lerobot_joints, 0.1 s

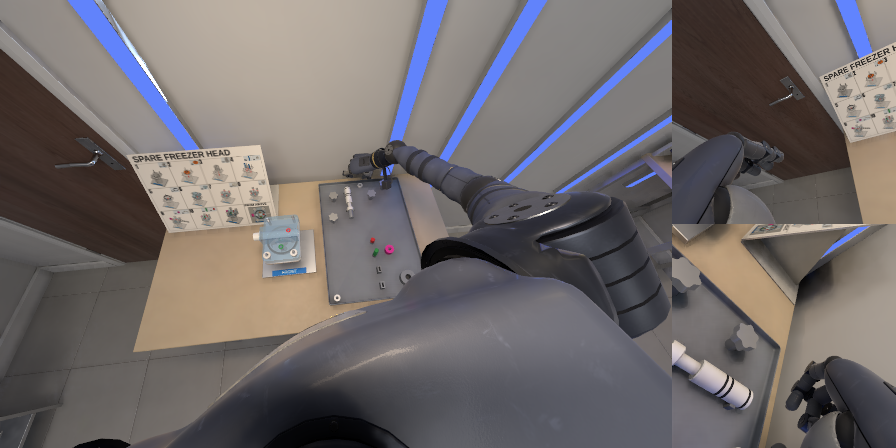R joints 26 44 -37 61 90 -39 -82, 576 -386 82, 26 -15 -95, 56 83 2, 19, tips 17 23 106, 17 70 108, 6 43 74, -10 40 66, -21 39 59. L joints 15 70 29 118 75 -103 18, 414 448 536, 0 0 -100, -100 0 0, 96, tips 15 12 123, 21 -106 124, 4 -106 125, -13 -107 122, -28 -104 102. Torso joints 900. Base. Head -29 62. Camera 106 -31 792, 41 -22 -89, -48 -88 0
{"right_j1.pos": 25.9, "right_j2.pos": 44.4, "right_j3.pos": -37.4, "right_j4.pos": 60.8, "right_j5.pos": 89.9, "right_j6.pos": -38.6, "right_j7.pos": -81.5, "right_grip.pos": 19, "right_thumb_x.pos": 16.9, "right_thumb_y.pos": 23.2, "right_thumb_z.pos": 106.0, "right_index_x.pos": 17.2, "right_index_y.pos": 70.3, "right_index_z.pos": 107.7, "right_middle_x.pos": 6.2, "right_middle_y.pos": 43.3, "right_middle_z.pos": 74.0, "right_ring_x.pos": -10.0, "right_ring_y.pos": 40.2, "right_ring_z.pos": 66.1, "right_little_x.pos": -21.4, "right_little_y.pos": 38.6, "right_little_z.pos": 59.3, "left_j1.pos": 14.6, "left_j2.pos": 69.5, "left_j3.pos": 28.7, "left_j4.pos": 118.4, "left_j5.pos": 75.4, "left_j6.pos": -103.1, "left_j7.pos": 17.8, "left_grip.pos": 100, "left_thumb_x.pos": 15.0, "left_thumb_y.pos": 12.0, "left_thumb_z.pos": 123.1, "left_index_x.pos": 21.1, "left_index_y.pos": -105.6, "left_index_z.pos": 124.2, "left_middle_x.pos": 4.0, "left_middle_y.pos": -106.2, "left_middle_z.pos": 125.3, "left_ring_x.pos": -12.6, "left_ring_y.pos": -106.9, "left_ring_z.pos": 121.5, "left_little_x.pos": -28.2, "left_little_y.pos": -104.4, "left_little_z.pos": 102.2, "t1.pos": 899.9, "forward.pos": 0.0, "left.pos": 0.0, "turn_left.pos": 0.0, "pan.pos": -28.8, "tilt.pos": 62.4}

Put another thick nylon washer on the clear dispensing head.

{"right_j1.pos": 27.5, "right_j2.pos": 38.2, "right_j3.pos": -33.5, "right_j4.pos": 46.7, "right_j5.pos": 95.2, "right_j6.pos": -38.1, "right_j7.pos": -96.8, "right_grip.pos": 19, "right_thumb_x.pos": 16.8, "right_thumb_y.pos": 23.1, "right_thumb_z.pos": 106.0, "right_index_x.pos": 17.2, "right_index_y.pos": 69.5, "right_index_z.pos": 107.7, "right_middle_x.pos": 6.2, "right_middle_y.pos": 43.6, "right_middle_z.pos": 73.3, "right_ring_x.pos": -10.0, "right_ring_y.pos": 40.7, "right_ring_z.pos": 65.6, "right_little_x.pos": -21.0, "right_little_y.pos": 38.7, "right_little_z.pos": 58.8, "left_j1.pos": 14.6, "left_j2.pos": 69.5, "left_j3.pos": 28.8, "left_j4.pos": 118.3, "left_j5.pos": 75.4, "left_j6.pos": -103.1, "left_j7.pos": 17.7, "left_grip.pos": 100, "left_thumb_x.pos": 15.0, "left_thumb_y.pos": 12.0, "left_thumb_z.pos": 123.1, "left_index_x.pos": 21.1, "left_index_y.pos": -105.6, "left_index_z.pos": 124.2, "left_middle_x.pos": 4.0, "left_middle_y.pos": -106.2, "left_middle_z.pos": 125.3, "left_ring_x.pos": -12.6, "left_ring_y.pos": -106.9, "left_ring_z.pos": 121.5, "left_little_x.pos": -28.2, "left_little_y.pos": -104.4, "left_little_z.pos": 102.2, "t1.pos": 899.9, "forward.pos": 0.0, "left.pos": -0.1, "turn_left.pos": 0.0, "pan.pos": -28.8, "tilt.pos": 62.4}
